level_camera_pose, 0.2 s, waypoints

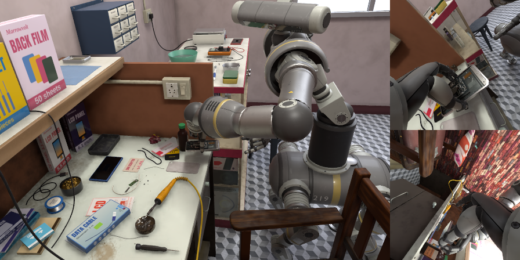R 154 598 895, -95 31 2, -2 0 -100, 56, tips 12 -7 104, 13 85 105, 5 37 62, -8 34 55, -18 33 50. L -6 575 881, 0 100 2, -1 2 -100, 58, tips 12 -3 105, 20 -73 106, 5 -74 105, -8 -35 47, -18 -35 43. Camera 1386, -3 50 86, 100 6 0
R539650474405531502498500400056t500500500i500500500m500500500r500500500l500500500 L499644470500600502499502400058t500500500i500500500m500500500r500500500l500500500

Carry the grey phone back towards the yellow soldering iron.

R539650474405531502497500400056i500501500m500500499 L496642462500600502512502401043t501488500i499506500m500505500
